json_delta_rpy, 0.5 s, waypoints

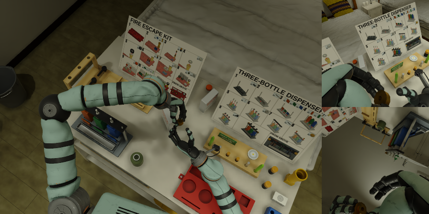R 514 76 292, 31 48 82, -24 88 -42, 40, tips 13 13 105, 20 65 106, 5 65 105. L 529 94 325, -33 -44 -84, -94 7 33, 19, tips 13 -22 104, 20 -53 106, 5 -53 105. Base. Camera 168 -58 1192, 38 24 -89, 54 -84 0

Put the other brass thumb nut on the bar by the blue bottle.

{"right": {"position": {"x": 0.0, "y": -0.1, "z": -0.1}, "thumb": {"thumb_x": 0.2, "thumb_y": 0.0, "thumb_z": 0.0}, "index": {"index_x": -0.1, "index_y": 0.7, "index_z": 0.0}, "middle": {"middle_x": 0.0, "middle_y": -0.1, "middle_z": 0.0}}, "left": {"position": {"x": -0.8, "y": 11.4, "z": 8.1}, "rotation": {"roll": 2.0, "pitch": -1.1, "yaw": -3.0}, "grip": 0.05, "thumb": {"thumb_x": 2.3, "thumb_y": -14.1, "thumb_z": -4.0}, "index": {"index_x": -2.0, "index_y": 9.6, "index_z": -2.7}, "middle": {"middle_x": -0.2, "middle_y": 5.4, "middle_z": -2.2}}, "base": {"forward": 0.0, "left": 0.2, "turn_left": 0.0}}
